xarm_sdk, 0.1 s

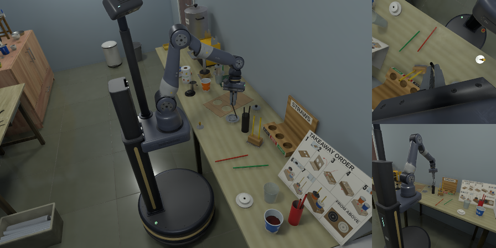R 420 -100 1068, -18 -25 -95, -76 65 -3, 6. Base. Camera -84 -1216 1938, 15 76 -63, 95 -28 -11
arm.set_servo_cartesian([419.8, -100.0, 1067.7, -178.4, -18.1, -131.1])
arm.set_gripper_position(47)
base.move(0.0, 0.0, 0.0)

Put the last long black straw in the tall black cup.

arm.set_servo_cartesian([447.3, -62.5, 1087.1, -179.2, -26.0, -126.3])
arm.set_gripper_position(59)
base.move(0.0, 0.1, 0.0)
